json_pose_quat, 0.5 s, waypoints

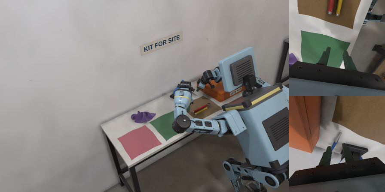R 623 52 90, 54 2 -84, -50 81 -30, 34. L 424 342 128, 0 1 -100, -100 -1 0, 40. Base. Camera -655 1164 1213, 75 -34 -56, -49 -86 -13
{"right": {"position": [0.623, 0.052, 0.090], "rotation": [0.270, -0.296, 0.913, -0.075], "gripper": 0.034}, "left": {"position": [0.424, 0.342, 0.128], "rotation": [0.002, -0.711, 0.703, 0.002], "gripper": 0.040}, "base": [0.000, 0.000, 0.000]}

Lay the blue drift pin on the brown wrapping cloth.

{"right": {"position": [0.633, 0.053, 0.075], "rotation": [0.293, -0.117, 0.949, -0.025]}}
